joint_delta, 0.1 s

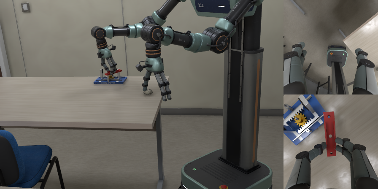R joints 20 35 71 30 -107 -112, 450 -497 855, -22 0 -98, -19 98 4, 20, tips 0 -18 145, 12 19 147, -12 19 147. L joints 38 -10 70 -8 -108 94, 598 156 925, 0 0 -100, 0 -100 0, 126, tips 0 75 145, 12 -74 147, -12 -74 147. Torso joints 772. Base. Camera 1330 1186 1366, -51 -79 -33, -83 56 -6

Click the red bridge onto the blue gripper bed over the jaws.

R464559514531527344485t500526487i500479491m500478491 Li500500500m500500500 B500500500
